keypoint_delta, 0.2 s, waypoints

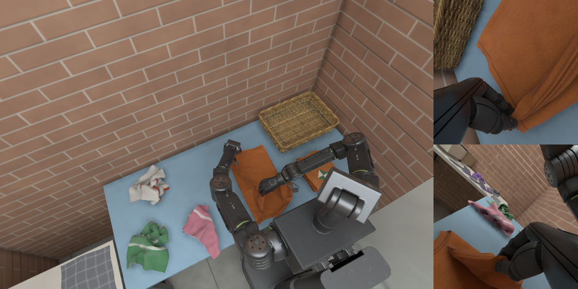R 148 1238 453, -36 93 -12, -88 -38 -29, 0, tips 13 31 105, 18 43 106, 3 41 107, -10 38 103, -23 40 92. L -8 1288 718, -50 86 12, -76 -37 -53, 0, tips 13 -31 106, 19 -44 106, 5 -43 107, -11 -38 102, -24 -40 92. Base. Camera 1328, -6 85 52, 100 7 0

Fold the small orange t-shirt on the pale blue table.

R525526509490497496491495497t505538476i498477487m502485491r500500500l500501500 L509509502492494499492496498t501475490i497514494m499509495r500500500l500500500
